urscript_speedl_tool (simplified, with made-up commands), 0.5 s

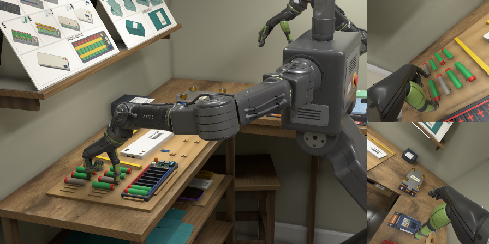R 330 454 2021, 0 100 0, -90 0 43, 96, tips 15 -12 123, 21 106 124, 4 106 125, -13 107 122, -28 104 102. L -246 671 1395, -1 100 1, 94 1 -35, 48, tips 15 -3 124, 15 -90 126, 7 -43 74, -10 -40 66, -21 -39 60. Base. Camera 721, -1 35 94, 100 3 0

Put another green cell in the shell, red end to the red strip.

right: speedl(in_tool([0.000, 0.000, 0.000, 0.00, 0.00, 0.00]), a=5)
right: rq_move(0)
right: set_thumb([0.000, 0.000, 0.000])
right: set_index([0.000, 0.000, 0.000])
right: set_middle([0.000, 0.000, 0.000])
right: set_ring([0.000, 0.000, 0.000])
right: set_little([0.000, 0.000, 0.000])
left: speedl(in_tool([0.001, 0.001, 0.002, -0.01, -0.01, 0.00]), a=5)
left: rq_move(126)
left: set_thumb([0.000, 0.000, 0.000])
left: set_index([0.000, 0.000, 0.000])
left: set_middle([0.000, 0.000, 0.000])
left: set_ring([0.000, 0.000, 0.000])
left: set_little([0.000, 0.000, 0.000])
set_base([0.000, 0.000, 0.000])
